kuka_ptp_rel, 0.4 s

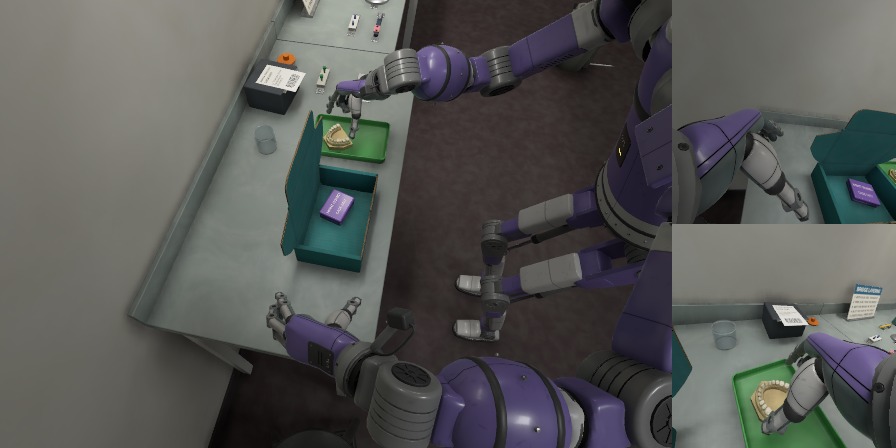R joints 58 12 -35 93 -4 -90 83, 606 -95 71, 24 24 -94, 72 -70 0, 59, tips 15 -4 124, 15 97 125, 6 44 74, -10 40 66. L joints 44 62 0 80 97 -63 13, 541 408 201, 13 -70 -71, -98 -18 0, 96, tips 15 12 123, 21 -106 124, 4 -106 125, -13 -107 122. Torso joints 451. Base. Camera 471 575 765, 11 -48 -87, -98 -20 -1

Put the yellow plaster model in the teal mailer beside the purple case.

R: PTP_REL {A1 -1.45, A2 0.42, A3 -1.53, A4 -2.90, A5 -0.57, A6 4.09, A7 2.09}
R: GRIP(59.5)
L: PTP_REL {A1 -0.08, A2 -0.08, A3 -0.05, A4 -0.08, A5 -0.03, A6 0.04, A7 -0.09}
